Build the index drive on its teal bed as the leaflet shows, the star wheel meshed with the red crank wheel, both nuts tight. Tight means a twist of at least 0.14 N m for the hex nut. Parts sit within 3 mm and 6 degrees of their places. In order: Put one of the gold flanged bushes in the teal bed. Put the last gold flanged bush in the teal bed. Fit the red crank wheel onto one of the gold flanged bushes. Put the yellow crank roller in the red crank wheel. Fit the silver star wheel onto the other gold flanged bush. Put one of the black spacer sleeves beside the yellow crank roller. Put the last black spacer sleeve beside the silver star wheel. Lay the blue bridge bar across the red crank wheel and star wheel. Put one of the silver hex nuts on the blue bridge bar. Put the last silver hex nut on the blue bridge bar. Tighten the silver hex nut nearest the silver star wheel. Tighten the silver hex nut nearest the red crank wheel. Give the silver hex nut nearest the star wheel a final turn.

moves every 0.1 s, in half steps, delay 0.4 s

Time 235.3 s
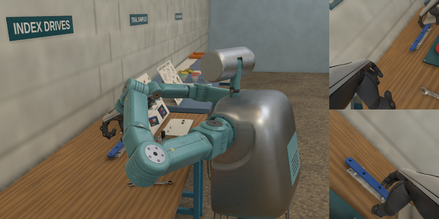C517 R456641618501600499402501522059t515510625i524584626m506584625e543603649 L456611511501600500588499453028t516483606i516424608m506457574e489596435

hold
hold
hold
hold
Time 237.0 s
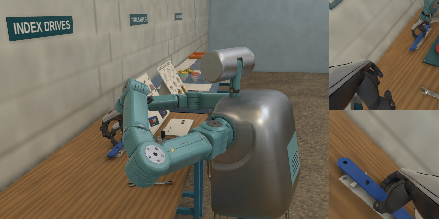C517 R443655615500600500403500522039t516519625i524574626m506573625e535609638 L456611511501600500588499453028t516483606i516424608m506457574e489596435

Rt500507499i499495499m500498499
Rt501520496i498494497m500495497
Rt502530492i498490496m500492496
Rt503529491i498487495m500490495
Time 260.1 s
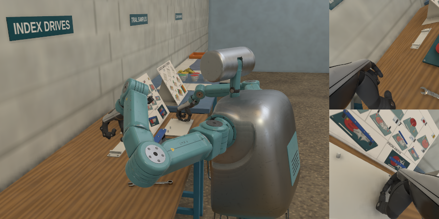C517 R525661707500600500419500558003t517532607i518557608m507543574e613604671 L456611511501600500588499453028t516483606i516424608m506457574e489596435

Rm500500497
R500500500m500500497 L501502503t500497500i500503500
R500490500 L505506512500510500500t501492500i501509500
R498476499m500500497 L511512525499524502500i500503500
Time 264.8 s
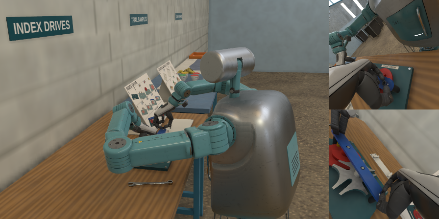C517 R495643628500600500400500499003t518533606i519557608m507545563e580597670 L480644564500600501426500432010t518471606i518435608m506456574e463610481

Rt500502499i501496498 Li500501500
Rt500501499i500498499 Lt500499500
Rt500499500i500501500
Rt500498500i500502500
Rt500497500i500503500
Rt500497500i500503500
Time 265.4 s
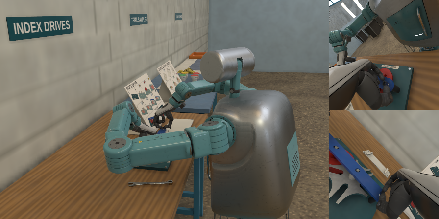C517 R495643628499600500401500513003t518533606i519557608m507545563e578597670 L480644564500600501426500432010t518471606i518435608m506456574e463610481

R500500500t500496501i500503500
Rt500498500i500503500m500500501
Rt500501500i499503500m500499505 L500502500
R501502498m500499506
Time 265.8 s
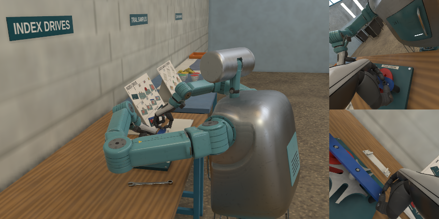C517 R495643628500600500401500513005t518531606i519559608m507545563e578597670 L480644564500600501426500432009t518470606i518436608m506456574e463610481

R501506498m500500506 L500504500
R503510499m500500506 L500506500
R502510501m500500505 L500510500
R500508500
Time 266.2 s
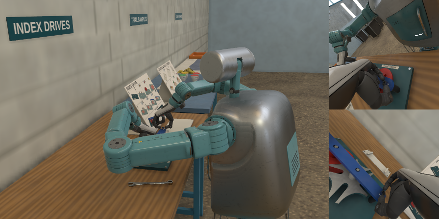C517 R495643628500600500401500513010t518529607i519563608m507544564e578597670 L480644564500600501426500432009t518470606i518436608m506456574e463610481

hold
R500504500
hold
hold
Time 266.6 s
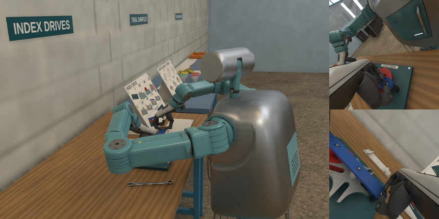C517 R495645628500600500401500513008t518530607i518564608m507543572e578598670 L480645564500600501426500432009t518470606i518436608m506456574e464611481

R500494500 L500496500497502501500
R499488502 L497488501
R500488509 L494488506500500500500
R500494516m500500501 L488494509
R492498518e503492499 L477498503
R482500515 L472500493
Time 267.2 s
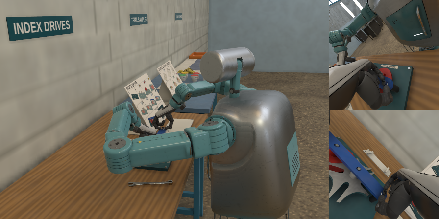C517 R495644628500600500401500513008t518530606i518564608m507544573e578598670 L480644564500600500426500433009t518470606i518436608m506456574e463611481

R489500499 L489500487
R503502483 L511500488
R504500477 L521500487
R499498474 L520502481i500501499
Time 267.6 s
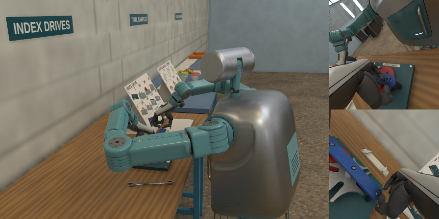C517 R494643631500600500401500513008t518530606i518564608m507543574e579597670 L477643565500600500426500433009t518470606i518436608m506456574e463610483

R491498472t503500500 L513502473
R488500472500500500500t504501499 L508502474i501503499e504494477
R511500481t503502499 L520502502i501505498e500494500
R537502491 L533502530i500502499e496498528
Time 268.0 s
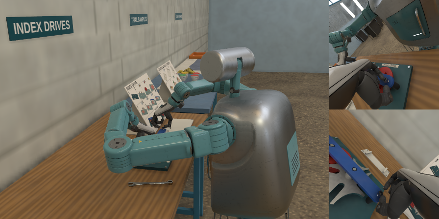C517 R494643630500600500401500513009t514530607i518564608m507543574e578596670 L479643563500600500426500433010t518470606i517434609m506456574e464610480

R530500508t500501500 L521500532
R508500518t499500500 L494500519
R496500523 L478500515i500499501
R499500530 L479502520
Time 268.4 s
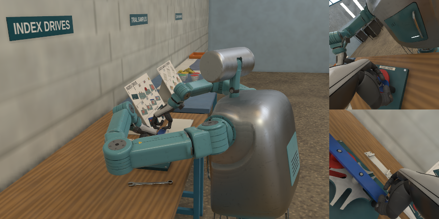C517 R495643624500600500401500513009t519530607i518564608m507543574e575596669 L482643561500600500426500432008t518470606i518437607m506456574e464609477

R509502533i499499499 L486500529t495500500
R510502527i500497498 L490502529t494498499
R486500517 L479500500
R460498510 L465500469t500499499
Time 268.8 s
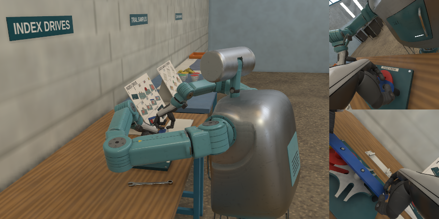C517 R497643626500600500401500512009t518531607i518566609m507544574e579596670 L482643565500600500426500432010t522471607i518437608m506456574e463609482

R467500493 L480502466t501500500
R492502482i500500501 L509502480
R506500478 L521498487
R501500473 L520500481i500501499
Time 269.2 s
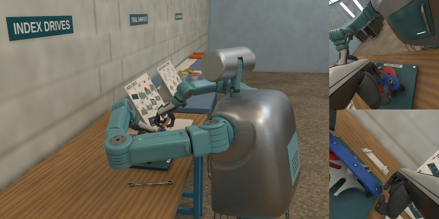C517 R496643632500600499401500513008t518530607i518563607m507544574e582597671 L478643567500600500426500433009t516470606i518436608m506456574e463610485

R492500470t504500500 L513502473
R487502470t506500500 L509502475
R509502480t505502499 L520504502i501504499e499496502
R537502491t502502499 L533502530i500501500e494494527
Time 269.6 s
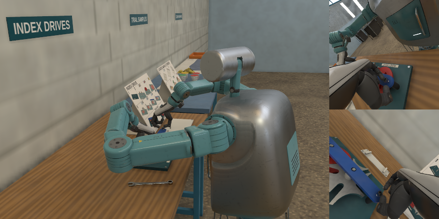C517 R494643630500600500401500514008t514530606i518564608m507544574e578597670 L479643563500600500426500433009t517470606i517435609m506456574e464610480

R533500507t499501500 L519498531
R508500518t498500500 L492498518
R496502523e512494502 L478502515
R499500530 L478502522
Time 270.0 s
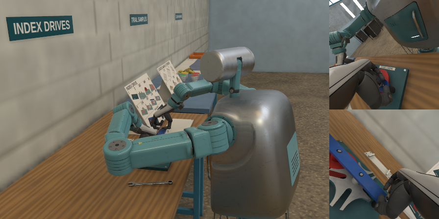C517 R495643624500600500401500513009t519530607i518564608m507544574e575597669 L482644561500600500426500432009t517470606i518437608m506456574e464610477

R509502533 L485502531
R511502529i500497498 L488504530t493498500
R487502518 L479502500t496498499
R460498510 L465500469t499499499
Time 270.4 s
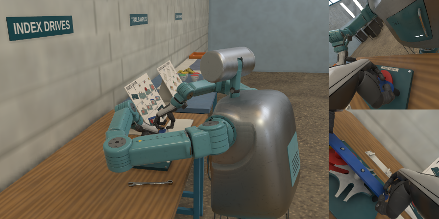C517 R497643626500600500401500512009t518531607i518565609m507544574e579597670 L482643564500600500426500433009t523470606i518436608m506456574e463609482

R467500493 L480500466t501500500
R492500482 L508500482t502500500
R506500478i500500501 L521498487
R500500475 L521502480
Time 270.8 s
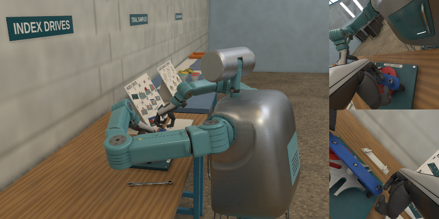C517 R496643632500600499401500513008t518530607i518563607m507544574e582597671 L478643567500600500426500433009t516470607i518436608m506456574e463610485

R492500470t504500500 L513502473
R488502472t505501499 L508502477
R510502483 L520504502i501504499
R537502491 L533502530i500502499e495496525
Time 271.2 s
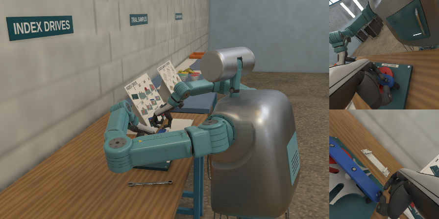C517 R494643630500600500401500513009t514530607i518563608m507544574e578597670 L479643563500600500426500433009t517470607i517435608m506456574e464610481

R534500505t499501500 L521500532
R508500518t499500500 L492498518
R496502523 L478500515
R499502530i499500499 L478502522
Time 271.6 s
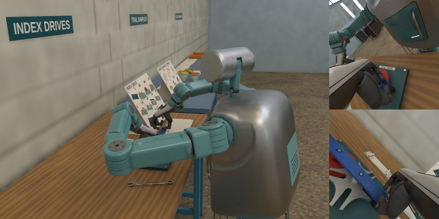C517 R495643624500600500401500513009t519530606i518563608m507544574e575597669 L482644561500600500426500432009t518470606i518436608m506456574e464610477

R509502533 L485502531t495500500i500499500
R511502529 L491502527t495498499
R487502515e498492499 L480500498
R459500507e470490492 L465500469t500499499
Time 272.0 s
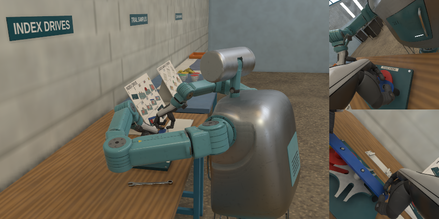C517 R497643626500600500401500512009t518530606i518565609m507544574e579597670 L482643565500600500426500432010t522471607i518437607m506456574e463610482

R467500493e472496493 L480502466t501500500
R494502483e486500497 L508502482
R503500479e489502499 L521498487
R498498476 L519500479i500501500
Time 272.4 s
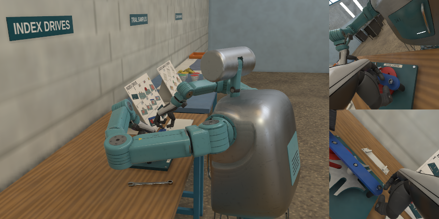C517 R496643632500600499401500513009t518530606i518564607m507544574e582597671 L478643567500600500426500433009t516470606i518436608m506456574e463610485

R491496472t503501500 L510500474
R488496472 L508500477i500503500
R511500481 L521502503i501505499
R537502491 L533502530i500502499
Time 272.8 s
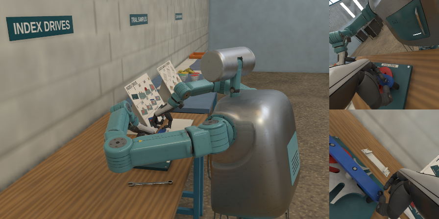C517 R494644630500600500401500513009t515530607i518564607m507544574e578596670 L479644563500600500426500433010t517470606i517435608m506456574e464610480

R533500507 L519500531
R508500518t499500500 L492498518e497492517
R496500523i500499500 L478500515
R499500530 L480502523t498500500
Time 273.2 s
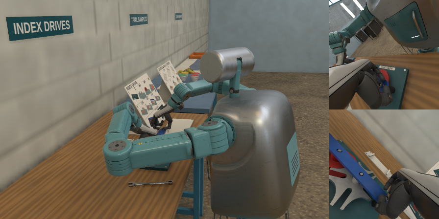C517 R495644624500600500401500513008t518530607i518564607m507544574e575596669 L483644561500600500426500432009t517470606i518437608m506456574e464610477

R508502534 L488502530t496499500
R514502528 L493500528t496498499
R498500515i500498500 L491500508
R479500509i500499500 L482500487t500499499
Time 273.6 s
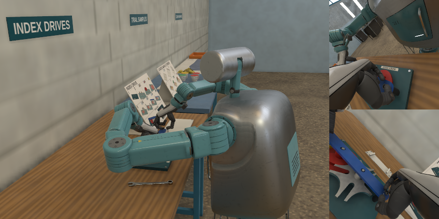C517 R497643626500600500401500512009t518531607i518565608m507544574e579597670 L482644565500600500426500432010t521471607i518437607m506456574e463609482

R479502504 L486502485t501500500
hold
hold
hold
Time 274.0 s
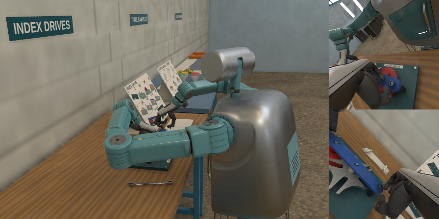C517 R497644632500600500401500513008t517530607i518564608m507544574e583597671 L479644569500600500426500433008t516470606i518437607m506456574e463610486

hold
hold
hold
hold
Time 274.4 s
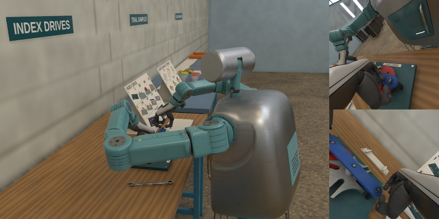C517 R496644632500600500401500513008t517531607i518563608m507544574e581597670 L478644567500600500426500433008t517470606i518437607m506456574e463610484

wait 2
R488500500 L487500490
R478500499 L480500482
R485500489 L495502481
R502500480 L513502485
R506500478e492494498 L520500486
R500500475t503500500e487492495 L521500480
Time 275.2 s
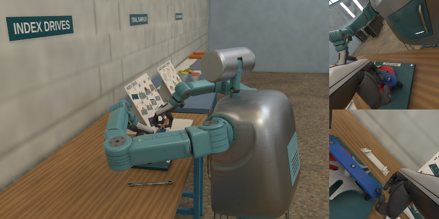C517 R494644632500600500401500513008t517531607i518563608m507544574e580597670 L476644566500600500426500433008t517470606i518437607m506456574e463610484

R492500470t505500500 L513500473
R487500470 L509502475
R509502480t505501499 L520504502
R537502491t501501499 L532502529
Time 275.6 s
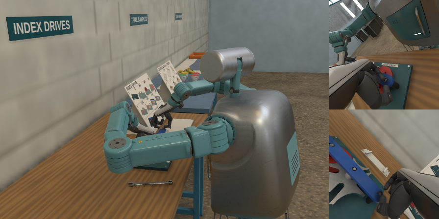C517 R494644630500600500401500514008t514530606i518563608m507544574e578597670 L479644563500600500426500433009t517470606i517435608m506456574e464610480

R533500507t499500500 L521498532
R508500518 L494498519
R496500523 L478502515
R499500530t499500500 L478502522
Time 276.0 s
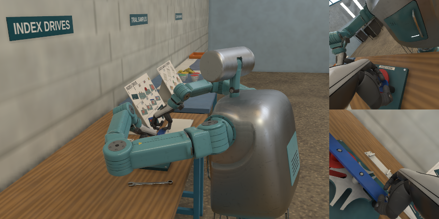C517 R495644624500600500401500513009t520530606i518563608m507544574e575596669 L482644561500600500426500432008t517470606i518436608m506456574e464610477

R508500534 L483502530t495500500
R511502534 L488502530t493498499
R486502520i500497499 L479502500t496498499e498494499
R461500508i500499499 L465500469t499499500
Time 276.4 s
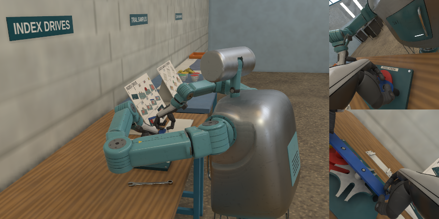C517 R497644626500600499401500512009t518530607i518565609m507544574e579597670 L482644565500600500426500433009t522470606i518436608m506456574e464610482

R468500491e470492492 L479500468t501500500
R492500482 L508500482t502500500
R505500480 L524500486
R500500475 L521502480
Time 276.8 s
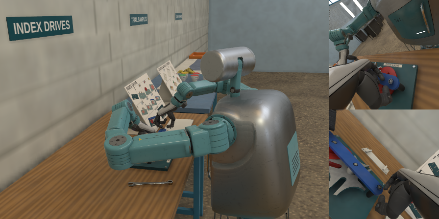C517 R496644632500600499401500513008t518530606i518563608m507544574e582597671 L478644567500600500426500433008t516470606i518436608m506456574e463610485

R492500470t504500500 L514502471i500501500
R487500470t506501500 L507502476i500502500
R511500481t504502499 L520502502
R537502491t501502499 L533502530
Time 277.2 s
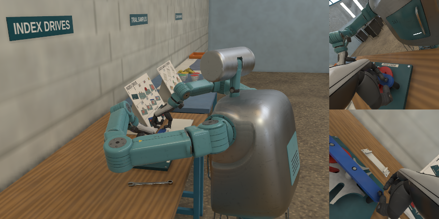C517 R494644630500600500401500514008t514530606i518563607m507544574e578596670 L479644563500600500426500433009t517469606i517435608m506456574e464610480

R533500507t499500500 L521500532
R508500518 L492500518
R496500523 L478500515
R499500530t499500500i500500501 L480500523
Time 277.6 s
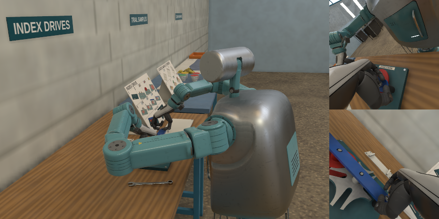C517 R495644624500600500401500513008t519530607i518563607m507544574e575596669 L482644561500600500426500432008t518470606i518436608m506456574e464610477

R508502534 L485500531t494501501
R512504532 L488502530
R487502518i500497499 L479502500t495497499
R459498507 L465500469t499499499e501494473
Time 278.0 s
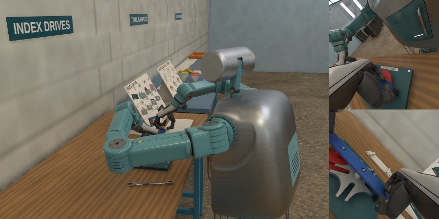C517 R497644626500600500401500512009t518530607i518565608m507544574e579597670 L482644565500600500426500433009t523470606i518437608m506456574e464610482

R467500493i500500499 L479502468t501499499
R493502484 L508500482t502500500
R505500480i500501500e490494497 L521498487
R501500473e487490495 L520500481
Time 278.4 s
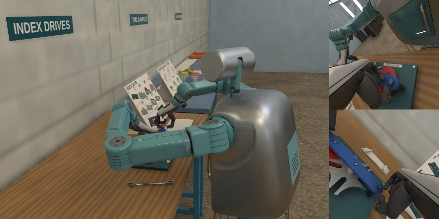C517 R496644632500600499401500513008t518530607i518563608m507544574e582597671 L478644567500600500426500433008t515470607i518437608m506456574e463611485

R492500470t504500500 L511502472
R487500470t507500500 L508502474i500502499
R500502479 L518504501i501503498
R520502493 L532502529
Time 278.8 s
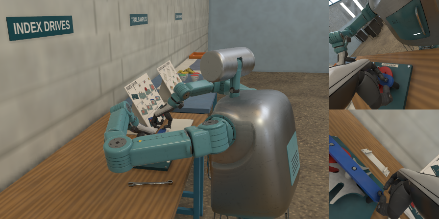C517 R494644630500600500401500514008t514530606i518564607m507544574e577597670 L479644563500600500426500433009t517469607i517435609m506456574e464610480

R525500509t499501499 L519500531
R512498519 L493498517
R501500519t498500500 L480500511i499500501
R500502521 L480502519
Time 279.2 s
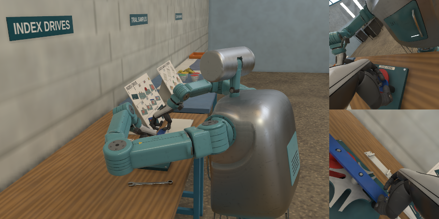C517 R493644624500600500401500513009t519530607i518564608m507544574e574596668 L482644561500600500426500432008t517470607i518437608m506456574e464610477

R503502523 L485502526t495500499
R502502522 L488502525t494498499
R487500515 L478500502t496498498
R474498506 L466498474t499498499
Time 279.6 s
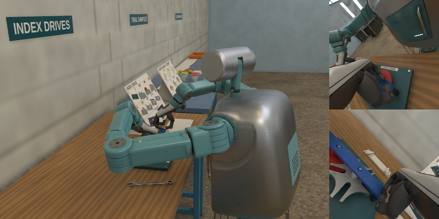C517 R496644628500600500401500513008t518530606i518564608m507544574e579597670 L482644565500600500426500433009t522471607i518437608m506456574e464610482

R482500492 L484500472t501499500
R498500483 L510502483t502500500
R504500477 L520500489
R500500472t503500500 L519500483i500500499
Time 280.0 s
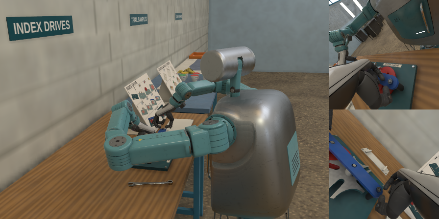C517 R495644632500600499401500513009t518530606i518564608m507544574e580597670 L478644567500600500426500433009t515470606i518436608m506456574e463610485

R492500470 L511500476
R487500470t507500500 L507502479e502494480
R500502479t506502499 L518502501i500502499e498494499
R520502493t502502499e512492502 L529500526e495498525
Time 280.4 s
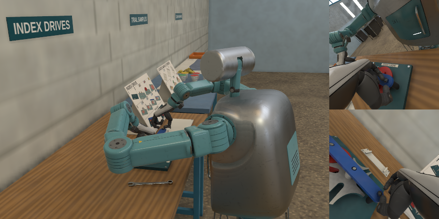C517 R494644630500600500401500514008t513530606i518564608m507544574e577597669 L479644563500600500426500433009t517470606i517436609m506456574e464611481

R526500508t499501499 L518498529i500501500e496500528
R513498517t498500500 L494500515e498500515
R503500520 L480502511e499500511
R500502521 L479502516
